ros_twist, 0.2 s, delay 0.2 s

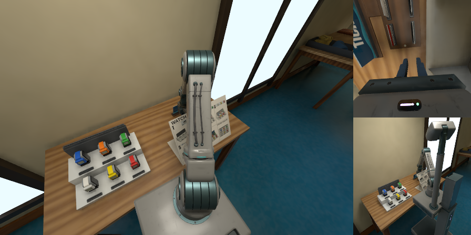R 513 -226 97, -1 1 -100, -100 -7 0, 22. Base. Camera -7 113 787, 59 -32 -74, -47 -88 0

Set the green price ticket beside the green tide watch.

twist: {linear: {x: -0.003, y: -0.085, z: -0.022}, angular: {x: 0.01, y: 0.01, z: 0.00}}
gripper: {position: 0.022}
cmd_vel: {linear: {x: 0.000, y: 0.000}, angular: {z: 0.00}}
